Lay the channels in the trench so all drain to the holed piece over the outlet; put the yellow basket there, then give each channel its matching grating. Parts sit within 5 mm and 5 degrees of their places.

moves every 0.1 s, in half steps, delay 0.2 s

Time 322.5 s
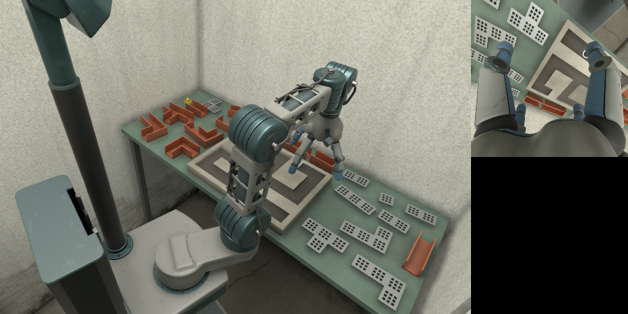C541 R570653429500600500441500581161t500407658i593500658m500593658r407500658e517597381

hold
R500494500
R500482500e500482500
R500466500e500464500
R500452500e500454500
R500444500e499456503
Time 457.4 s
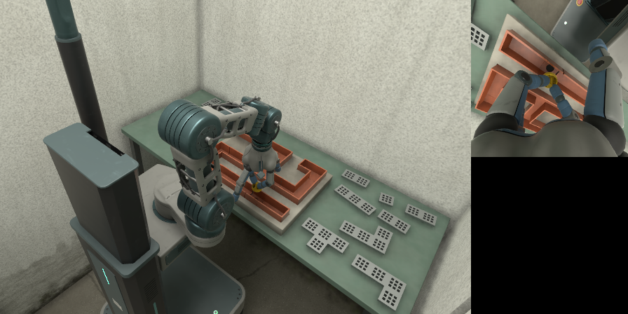C541 R530686430504600503434500575007t500487656i598500656m500513656r403500656e483595377

hold
hold
hold
hold
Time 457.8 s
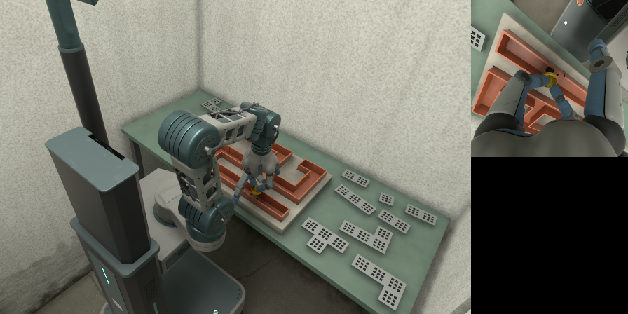C541 R530687430504600503434500575007t500487656i598500656m500513656r403500656e483599376

R499504503
R499506503
R498512501
R500518500
R500524500
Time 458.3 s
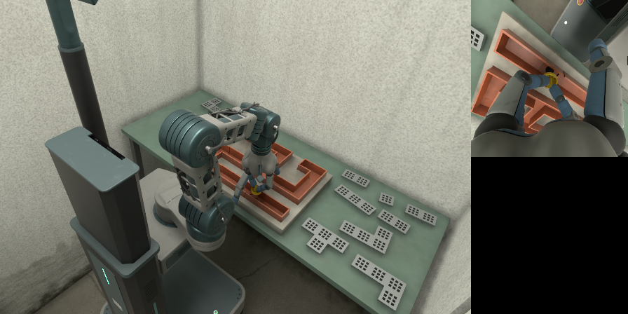C541 R530688431504600503434500575007t500487656i598500656m500513656r403500656e483598377

R500526500
R500528500
R500528500e504496514
R500522500e502496513
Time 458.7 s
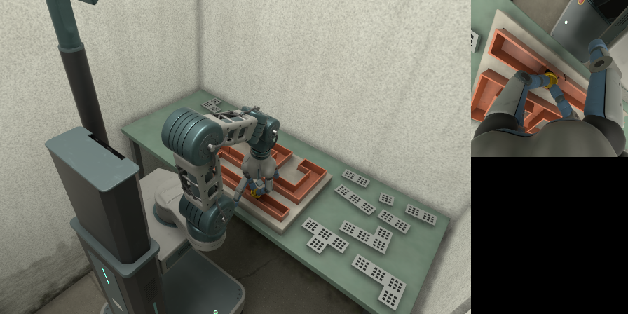C541 R529693430503600503434500575007t500487656i598500656m500513656r403500656e485598379

R497516499
R501512502
R500508500
R500502500
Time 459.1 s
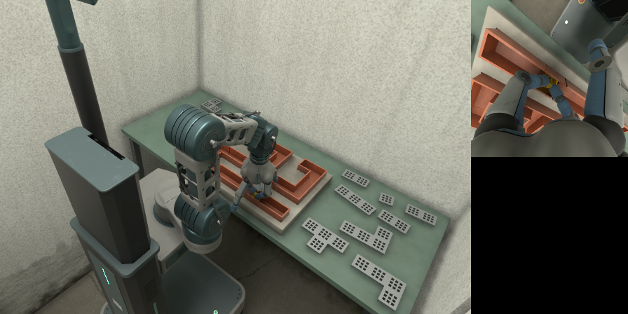C541 R529697431504600503434500575007t500487656i598500656m500513656r403500656e486598381

hold
hold
Rt500504498m500493496
Rt500501500m500499500
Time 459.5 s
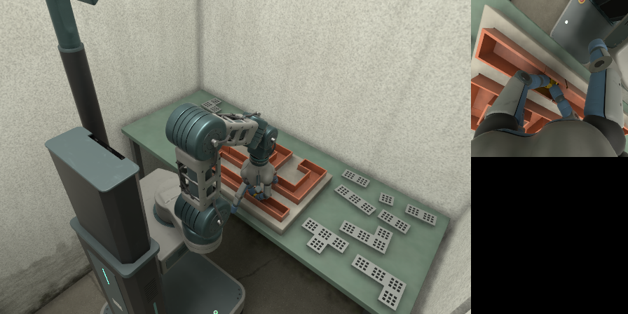C541 R529698431504600503434500575007t500487656i598500656m500513656r403500656e486598381

Rt500498500m500502500
Rt500497500m500503500
hold
hold
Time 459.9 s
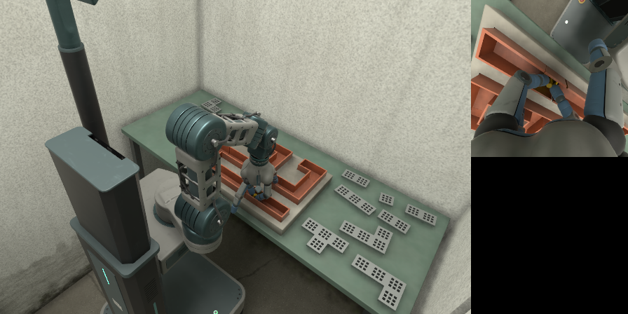C541 R529698431504600503434500575012t500485657i598500656m500515657r403500656e486598381

Rt500498500i512500493m500501500r488500494
Ri518500489m500502501r482500490
Rt500498501i520500487r483500489
Ri514500490m500502501r486500490
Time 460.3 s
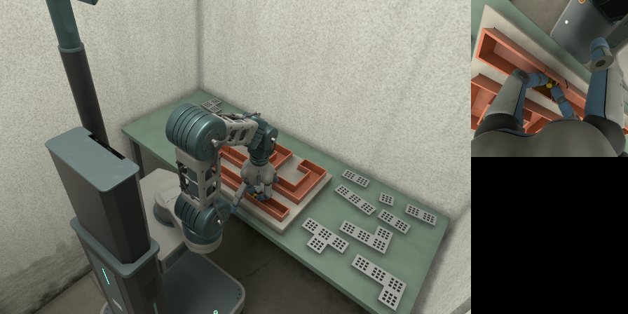C541 R529698431504600503434500575016t500483657i607500651m500517657r393500651e486598381

Ri509500492r490500492
Rt500499500i506500495r493500494
Rr496500496
hold
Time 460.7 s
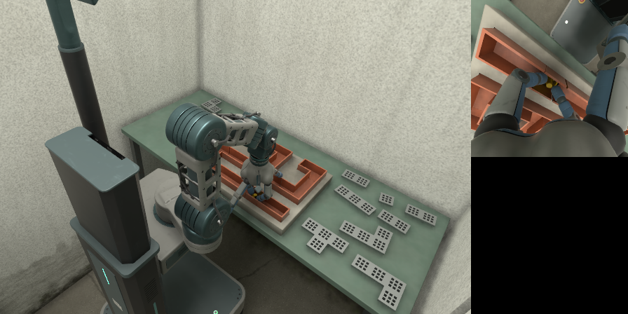C541 R529698431504600503434500575019t500481658i622500640m500519657r378500640e486598381

R500492500e497490502
R500476500e497474502
R500460500e500462500
R500448500e498458497
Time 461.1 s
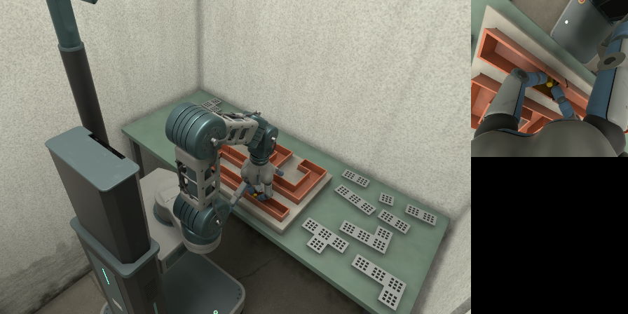C541 R529696431504600503434500575019t500481658i624500638m500519657r376500638e485595381

R500448500e497458495
R500454500e499458498
R500460500e501458502
R500460500e501458502
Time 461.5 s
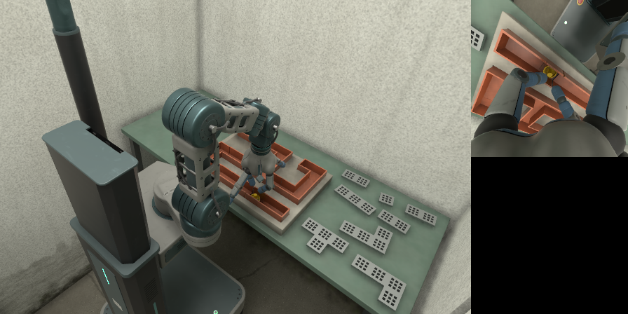C541 R529685431504600504434500575019t500481658i624500638m500519657r376500638e485586380

R500464500e502458503
R500480500e504466507
hold
hold
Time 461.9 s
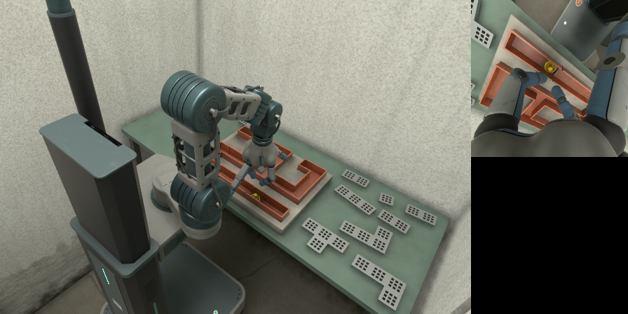C541 R529678431504600503434500575019t500481658i624500638m500519657r376500638e485578381

hold
hold
hold
R501498502
R503498505
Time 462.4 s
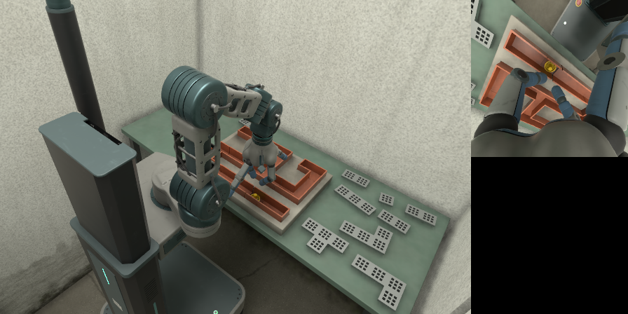C541 R529678431504600503434500575019t500481658i624500638m500519657r376500638e485578381

R515500516498500501500
R528500532497500502500
R538500544496500505500
R541500548496500505500
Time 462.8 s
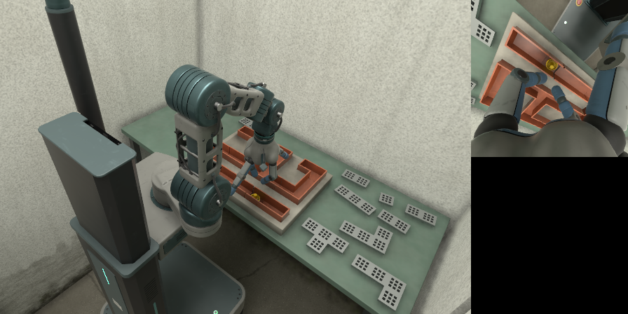C541 R532678434503600502434500575019t500481658i624500638m500519657r376500638e489577385

R533500536
R519500521498500501500
R507500507
hold
